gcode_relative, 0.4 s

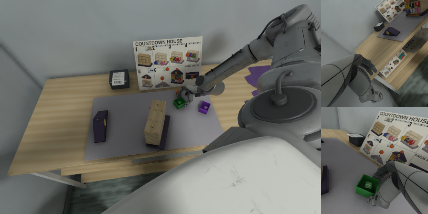R 496 -450 35, 2 35 -94, 100 -7 0, 45, tips 14 20 134, 25 81 135, 7 81 135, -11 46 61. L 474 495 142, 0 0 -100, -77 64 0, 59, tips 12 -13 134, 26 -88 136, 7 -89 136, -11 -43 71. Base. Head -33 55. Camera 115 -39 758, 48 -31 -82, -55 -84 0

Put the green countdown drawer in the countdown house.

T1 G91 G1 X5.2 Y6.7 Z28.7 A1.0 B-0.1 C2.4 S29.9
